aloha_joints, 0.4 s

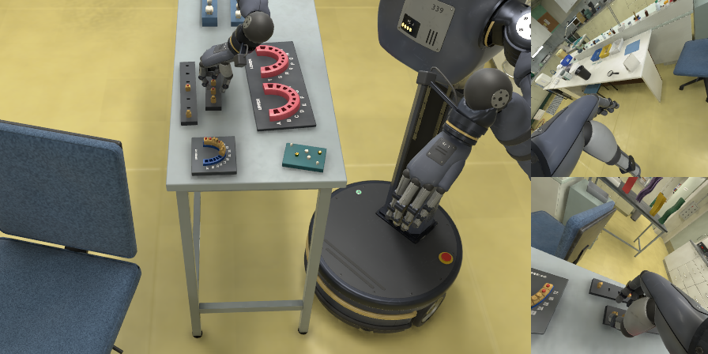R joints 55 71 -74 128 36 -98 112, 433 -368 102, 1 -1 -100, 56 -83 1, 11, tips 15 29 124, 15 65 125, 7 44 74, -10 40 66, -22 39 60. L joints 60 48 -24 112 56 -108 34, 533 297 334, 0 0 -100, -100 0 0, 96, tips 15 12 123, 21 -106 124, 4 -106 125, -13 -107 122, -28 -104 102. Torso joints 746. Base. Camera 1223 611 1178, -47 -46 -75, -73 69 3
[1.041, 0.844, -0.415, 1.961, 0.972, -1.878, 0.594, 1.00, 0.015, 0.012, 0.123, 0.021, -0.106, 0.124, 0.004, -0.106, 0.125, -0.013, -0.107, 0.122, -0.028, -0.104, 0.102, 0.966, 1.247, -1.299, 2.234, 0.627, -1.702, 1.957, 0.11, 0.015, 0.029, 0.124, 0.015, 0.065, 0.125, 0.007, 0.044, 0.074, -0.010, 0.040, 0.066, -0.022, 0.039, 0.060, 0.746, 0.000, 0.000, 0.000]

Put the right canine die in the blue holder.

[1.041, 0.844, -0.416, 1.960, 0.970, -1.877, 0.594, 1.00, 0.015, 0.012, 0.123, 0.021, -0.106, 0.124, 0.004, -0.106, 0.125, -0.013, -0.107, 0.122, -0.028, -0.104, 0.102, 0.866, 1.586, -1.324, 2.310, 0.588, -1.341, 1.832, 0.12, 0.015, 0.029, 0.124, 0.015, 0.065, 0.125, 0.006, 0.044, 0.074, -0.010, 0.040, 0.066, -0.021, 0.039, 0.060, 0.746, 0.000, 0.000, 0.000]
